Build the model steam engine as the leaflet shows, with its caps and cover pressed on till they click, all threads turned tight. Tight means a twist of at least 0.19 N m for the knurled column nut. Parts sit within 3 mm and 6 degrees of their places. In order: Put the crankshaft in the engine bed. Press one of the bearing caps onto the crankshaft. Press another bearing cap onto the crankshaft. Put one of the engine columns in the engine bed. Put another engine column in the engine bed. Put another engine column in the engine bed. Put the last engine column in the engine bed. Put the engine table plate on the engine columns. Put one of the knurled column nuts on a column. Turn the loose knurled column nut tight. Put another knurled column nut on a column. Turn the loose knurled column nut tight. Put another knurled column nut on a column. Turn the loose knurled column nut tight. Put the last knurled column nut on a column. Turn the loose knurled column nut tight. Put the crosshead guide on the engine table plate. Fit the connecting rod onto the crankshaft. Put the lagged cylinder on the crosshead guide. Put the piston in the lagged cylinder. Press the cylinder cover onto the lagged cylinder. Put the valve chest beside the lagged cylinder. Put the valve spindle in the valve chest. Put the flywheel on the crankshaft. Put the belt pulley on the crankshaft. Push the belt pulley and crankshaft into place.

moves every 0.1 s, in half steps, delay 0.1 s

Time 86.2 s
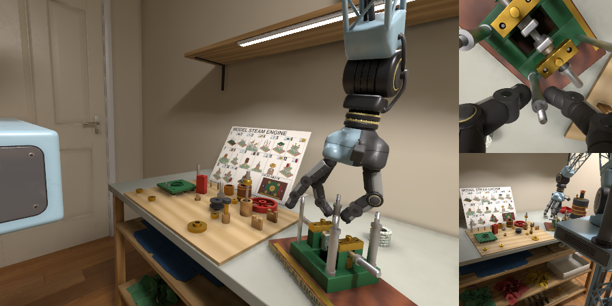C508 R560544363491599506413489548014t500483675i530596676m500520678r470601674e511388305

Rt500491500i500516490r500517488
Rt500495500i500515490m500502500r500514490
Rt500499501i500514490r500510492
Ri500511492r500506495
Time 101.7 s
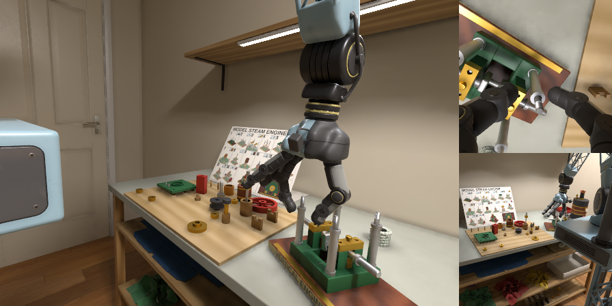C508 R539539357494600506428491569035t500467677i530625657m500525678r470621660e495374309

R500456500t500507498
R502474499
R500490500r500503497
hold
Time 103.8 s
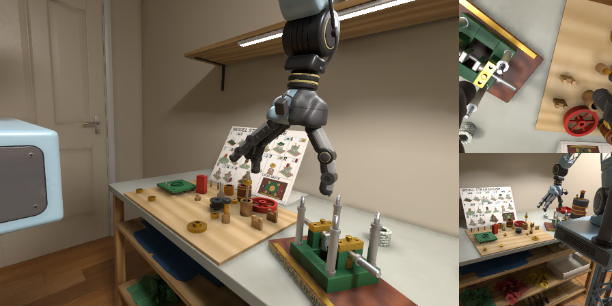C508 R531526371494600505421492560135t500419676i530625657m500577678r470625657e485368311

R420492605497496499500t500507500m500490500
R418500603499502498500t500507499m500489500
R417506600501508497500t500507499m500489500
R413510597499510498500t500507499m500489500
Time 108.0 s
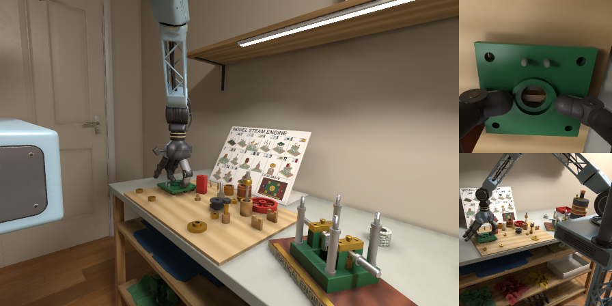C508 R451565467501600499431501572043t500464658i530623658m500530660r470620661e455405394

Ri500499501
Rr500502498
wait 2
R500500500
R500496500
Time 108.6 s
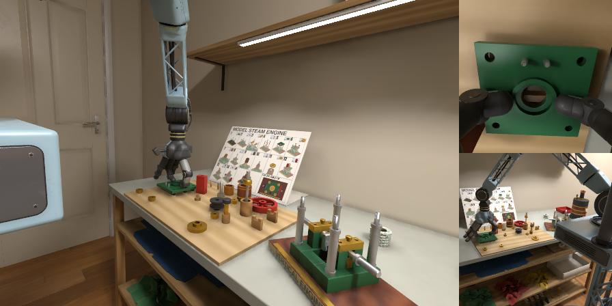C508 R451565466501600499431501572043t500464658i530621660m500530660r470617664e455405394

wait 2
Rt500503499m500496499
R500498500i500499500r500504497
Rt500504498i500499501m500495498r500503497
Ri500499501m500494498
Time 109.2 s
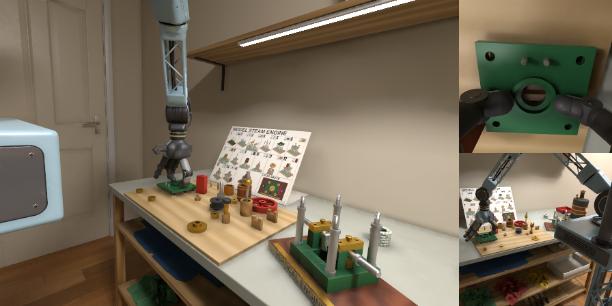C508 R451564467500600499431501572042t500465658i530620661m500529659r470617664e455405393

Rt500505498i500496503m500493498r500502498
Rt500506498i500499501r500503497
Ri500499500m500492497r500504497
Rt500507497i500499501m500491496
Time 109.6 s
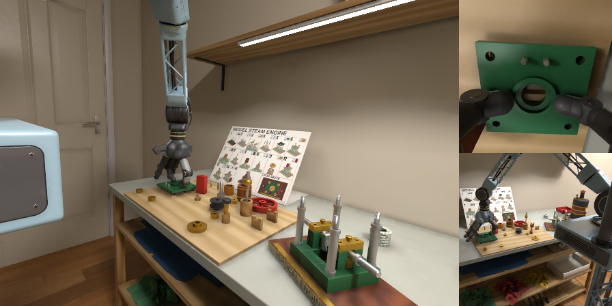C508 R451564467500600499431501572041t500465658i530618663m500529660r470615665e455405393

hold
Rt500508497i500497502m500489496r500501499
Ri500500499m500488496
Ri500501499m500487495
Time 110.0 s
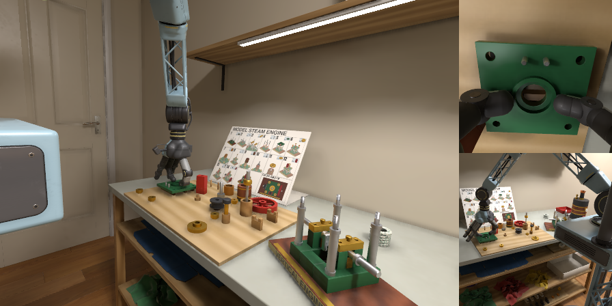C508 R451564467500600499431501572041t500465658i530615665m500529660r470618663e455405393

Rt500509496i500496502r500498501
Rt500510496i500495504m500486494r500497502
Ri500495504m500485494r500496503
Rt500511495i500497502r500495503
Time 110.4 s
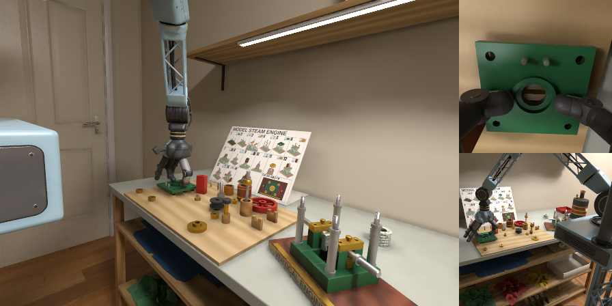C508 R451564467500600499431501572041t500465658i530613666m500529660r470615665e455405393

R499498498m500484493
Rt500512495i500498501m500483493r500496502
hold
Rt500513495i500498501m500481492r500498501
R500498500
Rt500513494i500498501m500480491r500499501
Rt500514493i500499501m500479490r500499501
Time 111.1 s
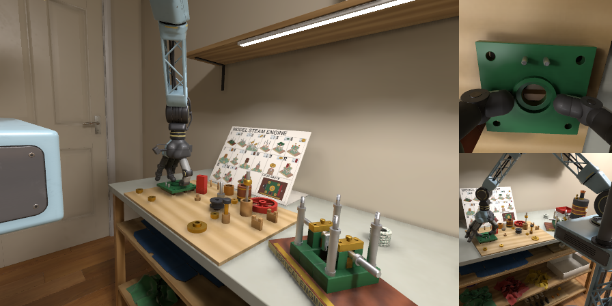C508 R451564467500600499431501572041t500465658i530608669m500529660r470608669e455405393

hold
Rt500515493i500498501m500477489r500498501
hold
Rt500516492i500498501m500476488r500498501
R500496500
Rt500517492i500499501m500475487r500498501
R500494500
R500492500t500518491i500498501m500473486r500498502
hold
R500490500t500519491i500498501m500472485r500498501
R501486497
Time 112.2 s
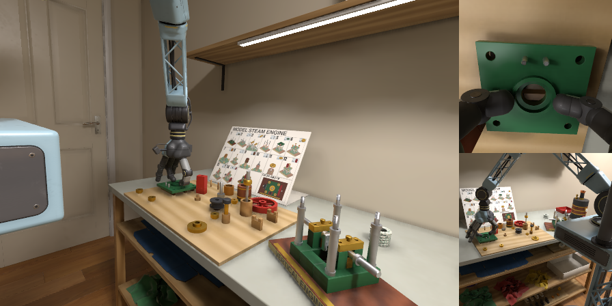C508 R450564467500600499431501572041t500465659i530603672m500529660r470604672e455405393

R501484497t500520489i500498501m500471483r500498501
R500482500t500521489m500470482r500498501
R500482500
R500474500t500521488i500498501m500468481r500498501
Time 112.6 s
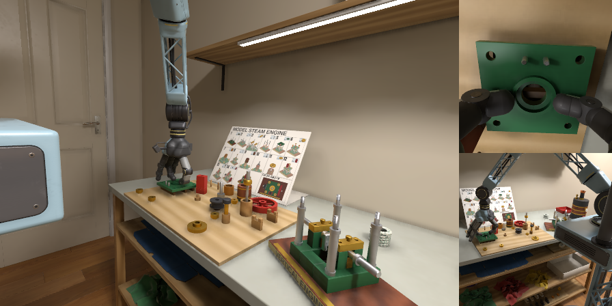C508 R451562466500600499431501572040t500465659i530602673m500529661r470602673e455403392

R501474497
R500476500t500522488i500498501m500467480r500498501
R500484500
Rt500523487i500498501m500466479r500498501
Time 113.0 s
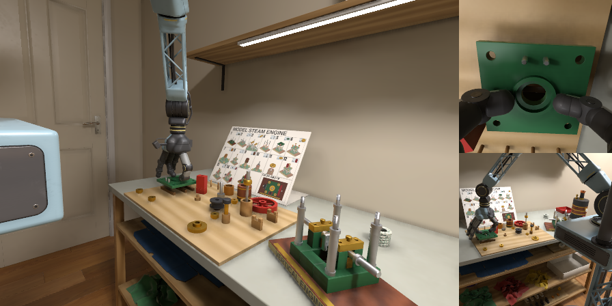C508 R450558466500600499431501572040t500465659i530600674m500529661r470600674e455401391

hold
Rt500524486i500497501m500465478r500498501
hold
R494488489500504500500t500525486i500498501m500464477r500498501
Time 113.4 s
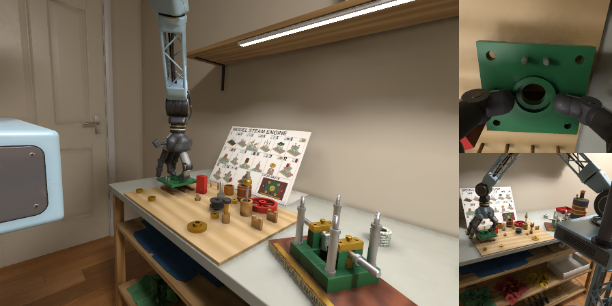C508 R450558467500600499431501572040t500465659i530598674m500529661r470598675e455401391

R480480473500510500500
R477468449500516500500
R489458421500522500500t500525485i500498501r500498501
R515450405500524500500
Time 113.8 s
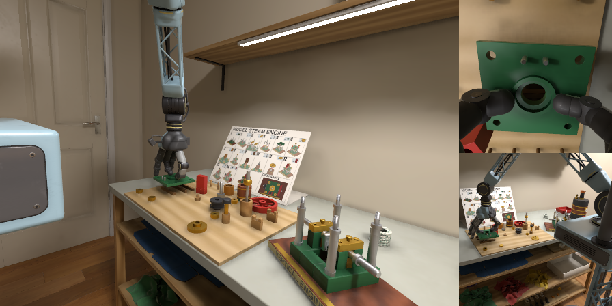C508 R447555461500600499436501577040t500465660i530596675m500529661r470597675e452396387

R544448397498524501500
R564450399498520501500
R575452401497516499500
R579454406497512499500
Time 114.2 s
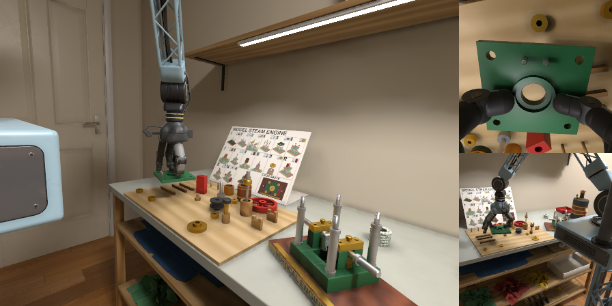C508 R455546441500600500450500587040t500465660i530595676m500529661r470595676e453382373

R584458409498510501500
R587460410498508501500
R589460411498508501500
R588460414497506499500
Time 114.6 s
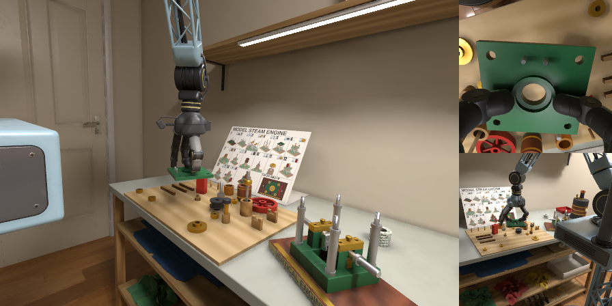C508 R472538421500600500457500590040t500465660i530595676m500529661r470595676e459373356

R591462415497504499500
R593462416
R593462416500502500500
R591464417
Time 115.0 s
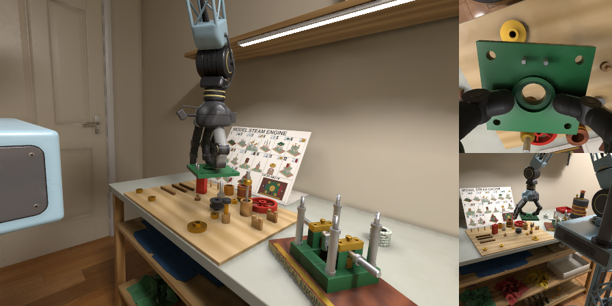C508 R492530403500600499460501592040t500465660i530595676m500529661r470595676e464367341

R591466417
R595466420497500499500
R595468420
R595470420
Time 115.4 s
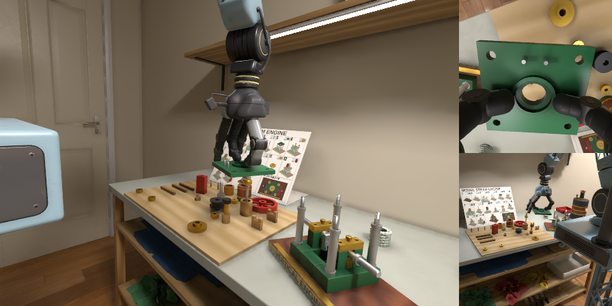C508 R512524385500600500460500592040t500465660i530595676m500529661r470595676e468364328

R594474418
R598476418
R598482418
R593492422499506498500
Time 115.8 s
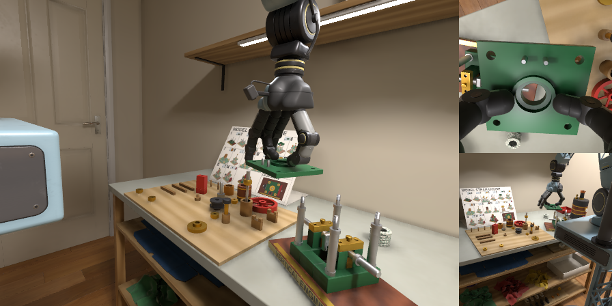C508 R532519367500600499460501592040t500465660i530595676m500529661r470595676e473363318

R583504428498514501500
R563516446498516501500
R541526466499516498500
R519532483499512498500
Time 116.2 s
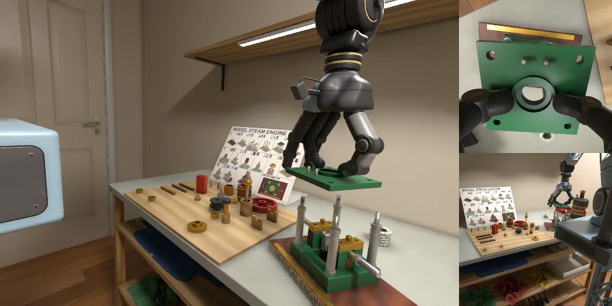C508 R550521352499600499467501594040t500465660i530595676m500529661r470595676e482367313

R504534494499506498500
R500526500
R499508503
hold
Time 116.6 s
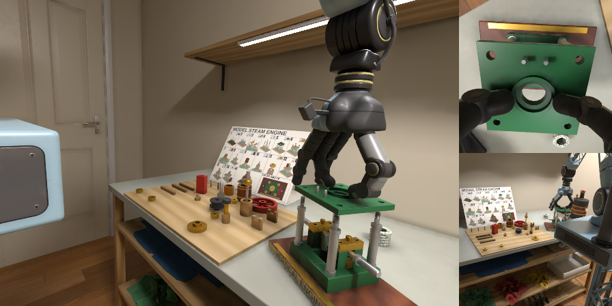C508 R553529350500600499473501596040t500465660i530595676m500529661r470595676e488371315

hold
R498494501
hold
hold
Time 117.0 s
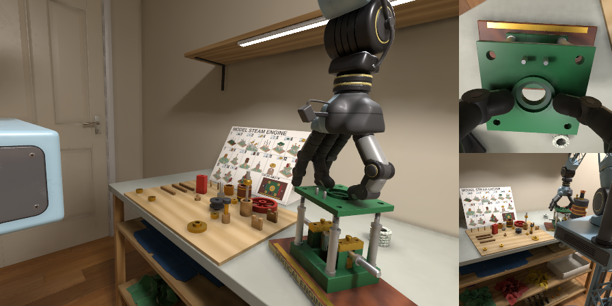C508 R553529350500600499472501596040t500465660i530595676m500529661r470595676e488371315

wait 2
R498500501498500501500
R496504501496500499500
R499506503
R500502500
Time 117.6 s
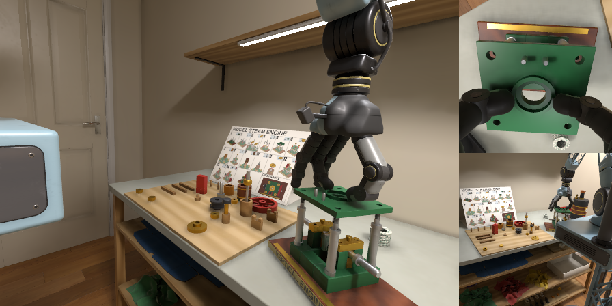C508 R552530350500600497472502596040t500465660i530595676m500529661r470595676e488371316

R499500498
R499500498
Rt500526484m500464478
hold
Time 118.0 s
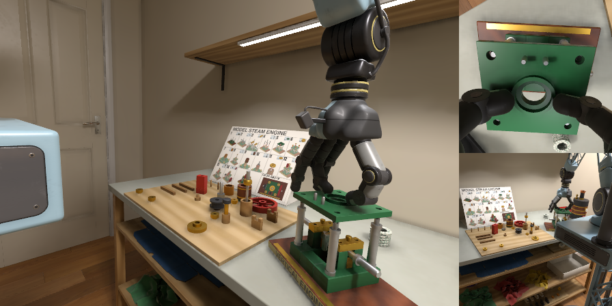C508 R552532350500600497472503596040t500465660i530595676m500529661r470595676e489372317

hold
hold
R498504501503500501500
R500514500
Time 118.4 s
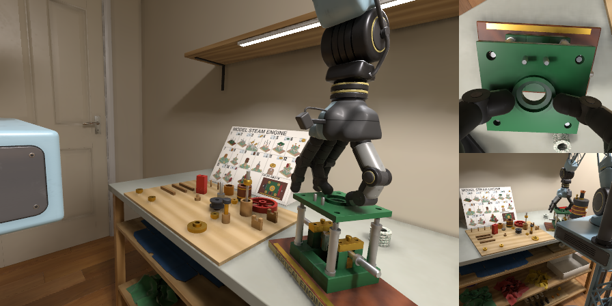C508 R552532350500600497472503596040t500466660i530595676m500529662r470595676e489372317

R499518498503498501500
R500514500
hold
hold
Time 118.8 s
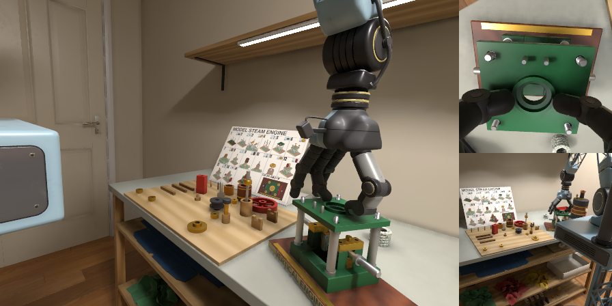C508 R552537350499600499472501596040t500466660i530595676m500529661r470595676e492374317

hold
R498502501t500514493m500479490
Rt500500501m500499500
Rt500499501m500501500
Rt500500501
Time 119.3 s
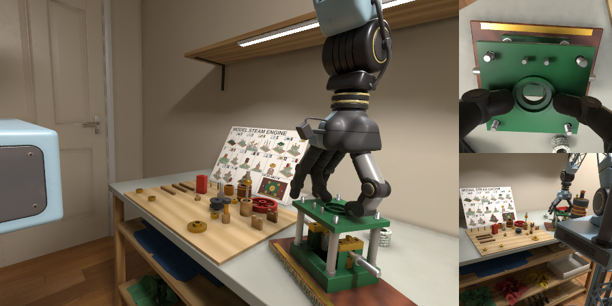C508 R552537350500600499472501596040t500465660i530595676m500529661r470595676e493374317

R499502498t500500502m500502500
Rt500499502m500502500
Rt500498505m500504500
Rt500498504m500504500
Rt500499502m500502500
Rt500500499
